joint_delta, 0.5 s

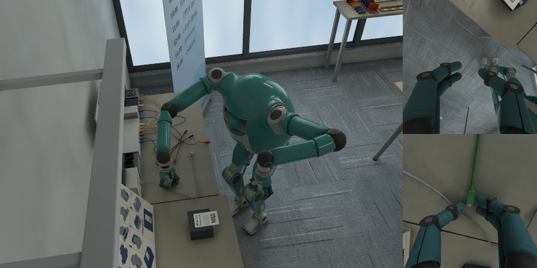R joints 92 30 -74 65 82 -81 -121, 564 -52 767, -4 1 -100, -100 9 4, 20, tips 0 -19 145, 12 18 146, -12 18 147. L joints 84 115 -61 122 -69 82 -60, 360 405 985, 1 -5 -100, 1 -100 5, 30, tips 0 24 145, 12 -23 146, -12 -23 146. Torso joints 431. Base. Camera 1141 1067 2312, -43 -59 -69, -78 62 -5

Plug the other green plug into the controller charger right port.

R485537506541495502557506t500495502i500501500m500500500 L501500501499500501500499t500500500i500500500m500499500 B500500500
